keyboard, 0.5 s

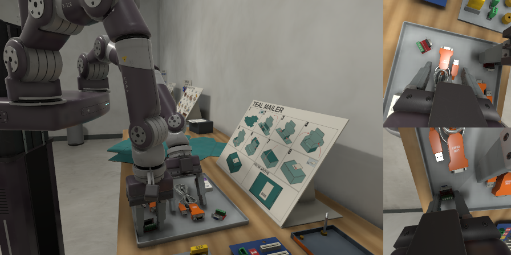R -86 339 456, 0 100 0, 91 0 40, 36. L -1 333 543, 19 85 -49, -93 1 -36, 75. Base. Camera 355, 1 22 97, 100 -3 0

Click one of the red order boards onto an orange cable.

R> a4 r1 w8 L> r2 x48
